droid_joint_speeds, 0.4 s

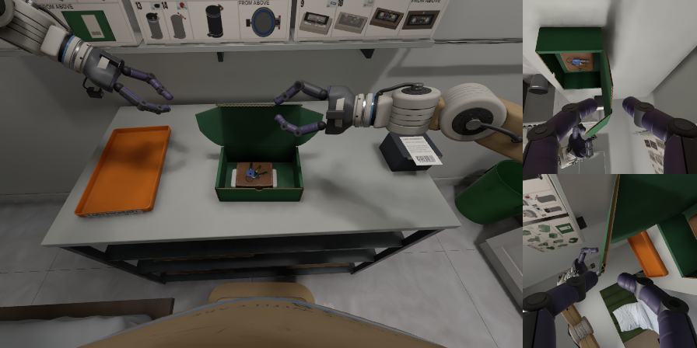R joints 72 47 -74 110 -22 4 -80, 472 -42 1032, 35 90 -26, -46 -8 -89, 20, tips 0 -21 145, 0 16 146. L joints 108 40 -104 63 -58 50 -46, 527 231 1018, 11 -72 -68, 99 10 6, 26, tips 0 22 146, 0 -21 147. Torso joints 452. Base. Head 0 54. Camera 100 1 1312, 59 0 -81, 0 -100 0

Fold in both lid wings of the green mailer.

[0.38, 0.39, 0.17, -0.03, -0.74, 0.49, 1.06, 0.81, 0.000, 0.006, 0.002, 0.000, 0.003, 0.001, 0.00, 0.00, 0.00, -0.01, 0.00, 0.00, 0.00, 0.79, 0.000, 0.000, 0.000, 0.000, 0.000, 0.000, 0.000, 0.000, 0.000, 0.000, 0.00, 0.00]
